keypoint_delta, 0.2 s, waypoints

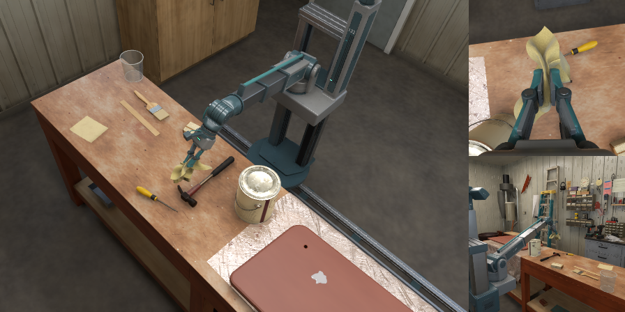R -53 1215 932, -44 82 -37, -65 0 76, 7. Base. Camera 2383, 7 78 62, 100 -9 0

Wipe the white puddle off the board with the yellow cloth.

R546475466505500496508500487 B500500500
